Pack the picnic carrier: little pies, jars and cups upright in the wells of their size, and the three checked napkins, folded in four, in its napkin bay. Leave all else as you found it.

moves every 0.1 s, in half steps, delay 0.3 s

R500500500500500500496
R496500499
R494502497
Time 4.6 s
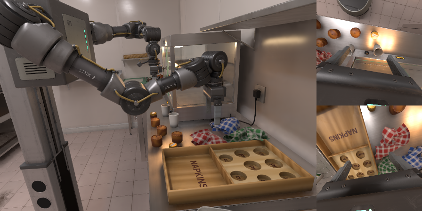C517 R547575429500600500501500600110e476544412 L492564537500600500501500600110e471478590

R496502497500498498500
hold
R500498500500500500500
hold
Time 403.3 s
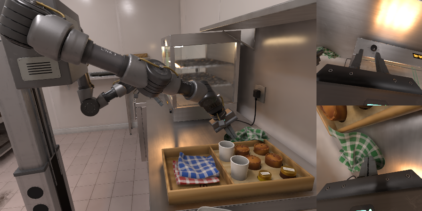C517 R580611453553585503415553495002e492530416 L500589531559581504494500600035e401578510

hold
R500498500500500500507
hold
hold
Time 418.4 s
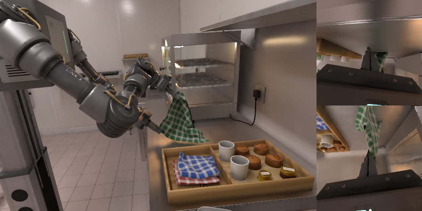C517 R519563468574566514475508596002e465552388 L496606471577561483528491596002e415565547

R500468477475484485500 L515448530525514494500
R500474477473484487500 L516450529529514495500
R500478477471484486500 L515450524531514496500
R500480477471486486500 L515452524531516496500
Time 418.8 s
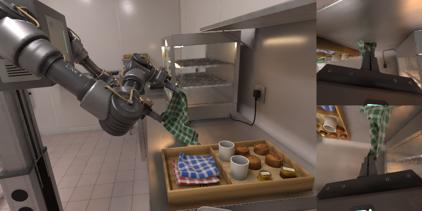C517 R519554463580559513465527590002e469547382 L499593480578560485537473589002e420559555

R500482477470486488500 L518452523529516495500
R499480478470484488500 L518450523529516495500
R499480478471484486500 L515452524529514495500
R499480478469484485500 L516452522530514493500
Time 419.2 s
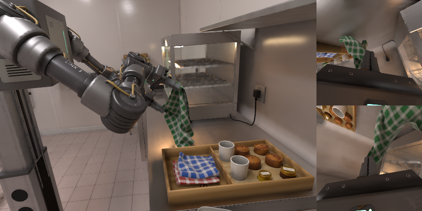C517 R519549458583554511460545580002e472543378 L502584485579560489544456579002e425552560

R501482477469486485500 L516452520532516494500
R501486479470486488500 L516452520531516496500
R500488481472486490500 L517450518528514497500
R498490482470486494500 L516446516528512499500
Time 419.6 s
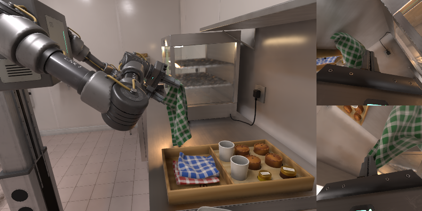C517 R519544453588547510457567561002e474539373 L506573490581558494550438560002e428548563

R498494482470488494500 L514446515528512499500
R498498480468488495500 L516446516526510498500
R499500483468488495500 L518444517526510498500
R500502487469490498500 L516446514527510501500
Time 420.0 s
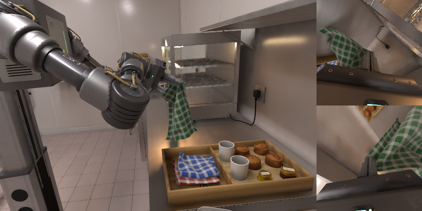C517 R519542449590543509457581541002e475537370 L509563494582558497554426540002e424555557

R500500487469490498500 L516446514527512501500
R499500485471490499500 L514446513526510498500
R498502487475490498500 L511456512522508499500
R499502491482492498500 L508468509517506499500
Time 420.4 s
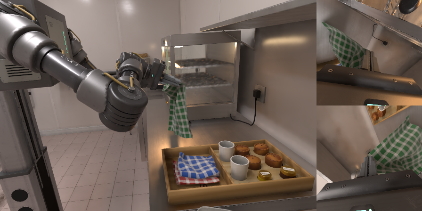C517 R518542446590542508457588521002e474538368 L512553496582558501556421524002e423563542

R499500496490496499500 L505484504508504501500
Le503502486
hold
hold
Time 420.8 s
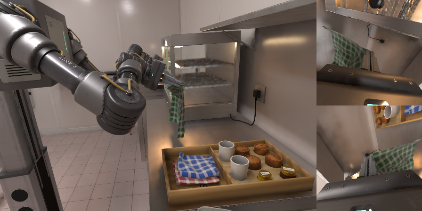C517 R518542443590542506458591499002e473539366 L514543499582557505557418505002e426562534

hold
hold
hold
hold
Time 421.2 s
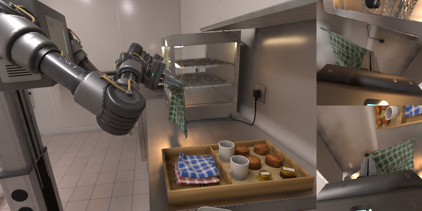C517 R518542443590542505458591498002e473539366 L515542499582557505557418504002e427563532

hold
hold
hold
hold
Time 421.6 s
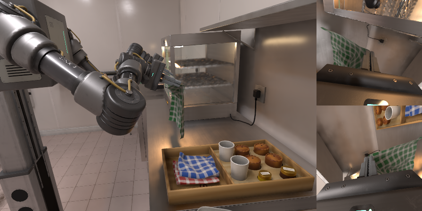C517 R518542443590542505458591498002e473539366 L515542499582557505557418504002e427563532

hold
hold
hold
hold
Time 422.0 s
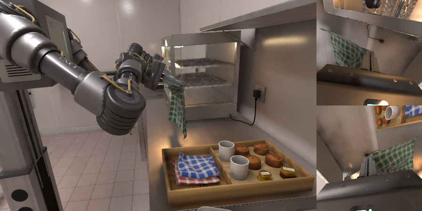C517 R518542443590542505458591498002e473539366 L515542499582557505557418504002e427563532

hold
hold
hold
hold
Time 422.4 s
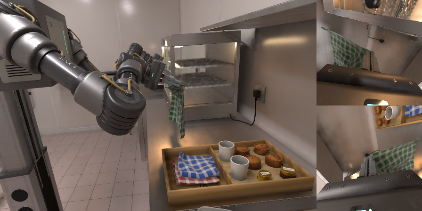C517 R518542443590542505458591498002e473539366 L515542499582557505557418504002e427563532

hold
hold
hold
hold
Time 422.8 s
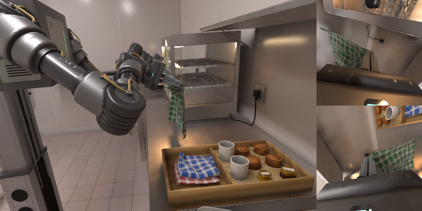C517 R518542443590542505458591498002e473539366 L515542499582557505557418504002e427563532

hold
hold
hold
R504508499 L505508504
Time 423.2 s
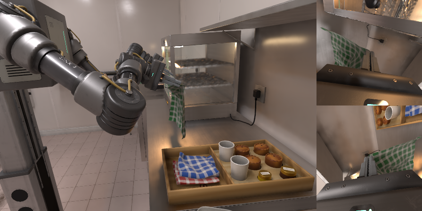C517 R518542443590542505458591498002e473539366 L515542499582557505557418504002e427563532

R510518497499500502500 L509516510
R515530494499500504500 L512530515501500503500
R509540492499500508500 L508540513501502504500
R490546492499500510500 L489548509500502506500
R466548495499500515500 L465548503499500508500
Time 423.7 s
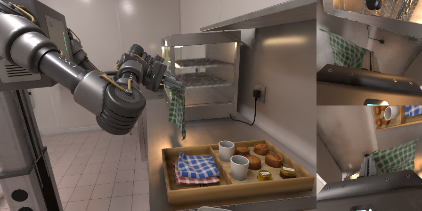C517 R520544442590543505457590498002e473538366 L516544501582557505557418504002e427562534

R451548496499500515500 L450548498499500508500
R446548497499500515500 L446546497499500508500
R448546497498500512500 L448546497499500508500
R450548498498500512500 L451548496499500508500
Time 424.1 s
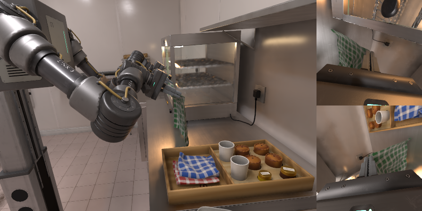C517 R516554441586551505449586497002e469542364 L513554502579561505561421504002e422565537

R453550497499500510500 L453550497501500509500
R451550496499500510500 L453550497501500509500
R448548497500500513500 L451548496499500508500
R448548497499500515500e477520494 L449548495499500508500
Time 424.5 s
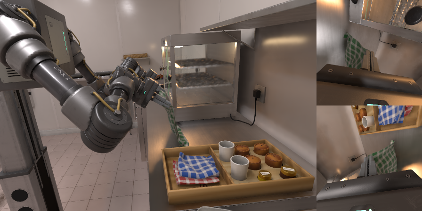C517 R506564440581558505442582497002e463549363 L502564501575565505565424504002e413568541

R448548497499500515500e477518494 L448550497499500508500
R451548496497500514500e472520495 L450548498499500508500
R450550498499500515500e467524497 L451550496499502508500
R450548498499500515500e468524495 L451550496500502506500
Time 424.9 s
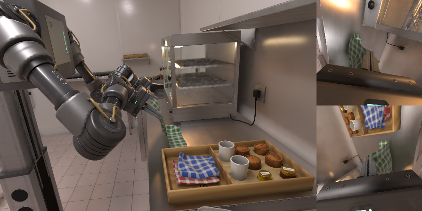C517 R495574440576564504436576496002e459553362 L492574501572570505570428504002e406569547

R451548496499500515500e468524495 L451548496500500506500
R451548496499500515500 L453548495499500508500
R451550496499500516500 L451552494
R451550496499500516500 L451550494498500506500
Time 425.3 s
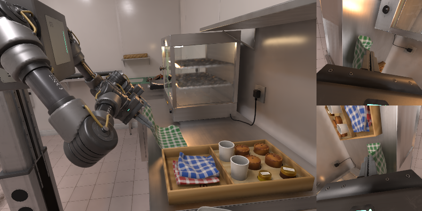C517 R485584439569572504428570496002e453557362 L481584500569573505572431504002e403565557

R453546497499500515500 L452548498500500506500
R454542497500500513500 L453548497499500508500
R456536498499498510500 L458538499500500506500
R461532497499500508500 L461534497500500506500
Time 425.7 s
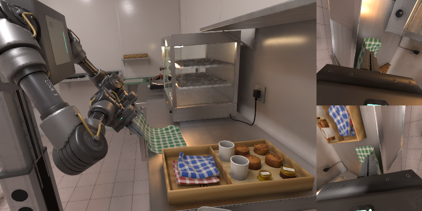C517 R475594439561579503421561496002e446562361 L471594499566575504575434505002e409558566

R469524498500500506500 L469528498
R477518499500500506500 L477520500501500504500
R487510500 L489512501
R494504500
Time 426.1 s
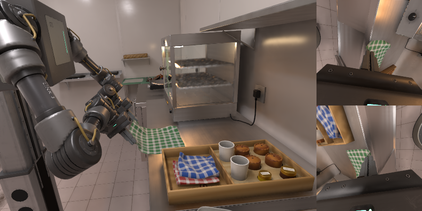C517 R466602438556583503417556495002e442564360 L463601499563578504578437505002e413555568

L500498500
hold
hold
hold
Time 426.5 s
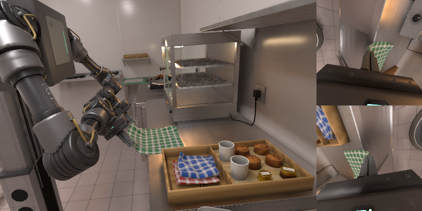C517 R464603438554584503416554495002e440565360 L460603499562579504579438505002e414554568

hold
R500500500
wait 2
R510492501501500498500 L511492499
R522480503 L525480502
R537468504499500496500 L539468503498502499500
R544460507500500494500 L549458504
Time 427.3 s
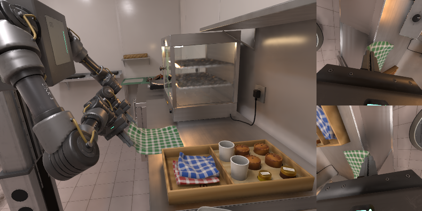C517 R464603438554584503416554495002e440565360 L460603499562579504579438505002e414554568

R552458507500500494500 L557456507
R557460507499500496500 L561458508502498501500
R561470508500500500500 L566464510504498501500
R566478510501500504500 L568476511506500506500
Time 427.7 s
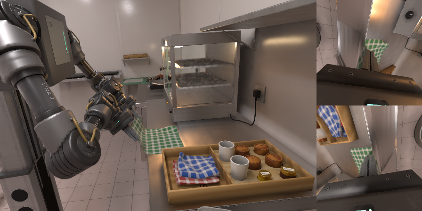C517 R472596439557582503418557495002e441565361 L469597500561579503579439504002e403561565

R569490509499500508500 L570486511508500509500
R569496509499500508500 L569496509507500511500
R564508509501500511500 L567504508508498507500
R560518510500500513500 L561516508510498508500
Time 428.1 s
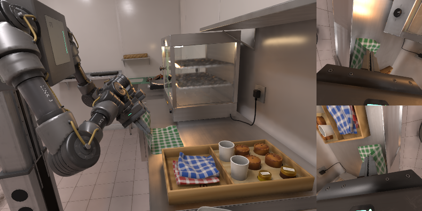C517 R485591441556583503417556495002e439567365 L482591502558581505581441503002e393574544

R552528507499500515500 L554524508510500508500
R551530507497500514500 L551528507508500509500
R549532506498500512500 L547530503508500507500
R546532507498500512500 L546532503508500507500
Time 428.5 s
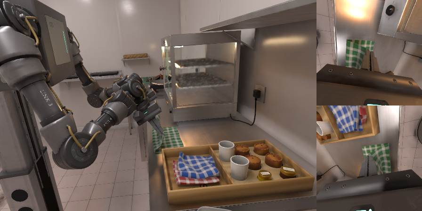C517 R496593442549587503413549495002e434572377 L494593503554583511584446501002e404573536

R539534505500500513500 L539534505506500506500
R532532505501500511500 L532532505504500506500
R527532503499500508500 L528530505507500504500
R525530502499500508500 L527530503507500504500
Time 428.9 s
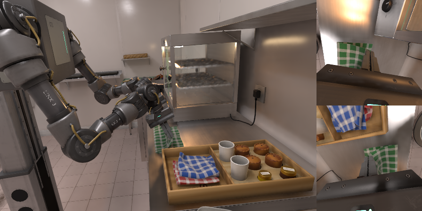C517 R508600443539592502408539494002e434573388 L506600505549586516587451498002e415568537

R525530502499500508500 L525530500504498506500
R525530502499502508500 L523530501503498505500
R520528503500500506500 L521528501
R516526501500500506500 L516526501501500503500
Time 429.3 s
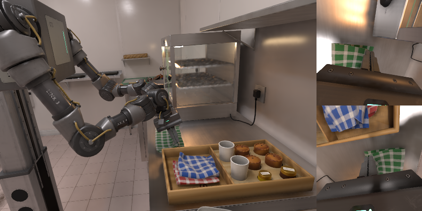C517 R513607444533594502406533494002e435572395 L512607505546587520589454496002e423564538

R512520502 L511520499
R506514500499500502500 L506514500499500502500
R503508499
L502502501
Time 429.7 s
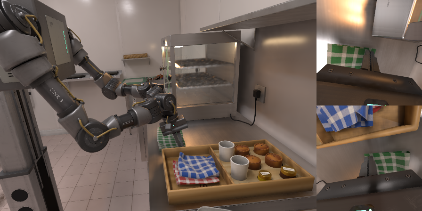C517 R518613444528596502404528495002e438570399 L516613506543587522590456496002e428561536

hold
hold
hold
hold
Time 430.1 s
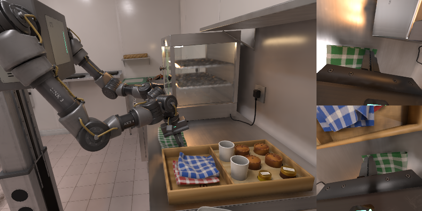C517 R518614444528596502404528494002e439569400 L516614506543588522590457496002e429561535

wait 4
R502496501499500502500 L500496500
R504490499501500504500 L502490501
R507484498500500506500 L506482500
R507478498499500508500 L508478503
R509478499499500510500 L509480503
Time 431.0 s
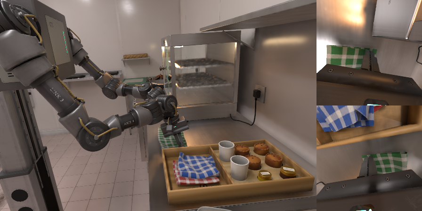C517 R518614444528596502404528494002e439569400 L516614506543588522590457496002e429561535

R511482498498500512500 L511484504
R513496498498500512500 L514496503
R515506501500500513500 L515506501
R511510499501500511500 L513510500
